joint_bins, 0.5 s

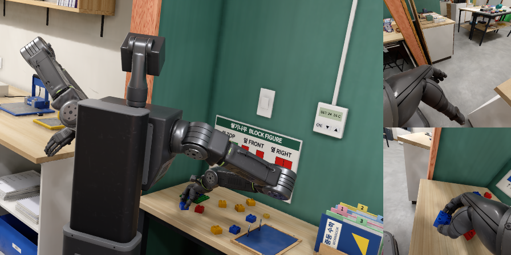R joints 43 62 -78 123 51 -36 40, 379 -111 45, -20 31 -93, 84 55 0, 26, tips 13 20 104, 20 58 105, 5 59 105, -8 35 48, -18 34 43. L joints -24 130 -4 144 -99 81 51, 289 415 197, 42 40 -82, 85 -48 21, 81, tips 13 10 103, 18 -89 104, 3 -89 105, -11 -90 102, -24 -88 86. Torso joints 704. Base. Camera -1241 -542 790, 93 26 -25, 29 -95 12

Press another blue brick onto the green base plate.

121 90 153 112 69 77 216 36 128 128 128 128 128 128 128 128 128 127 129 127 128 129 127 128 128 128 128 128 128 128 255 128 128 128 128 128 128 128 128 128 128 128 128 128 128 128 128 128 128 128
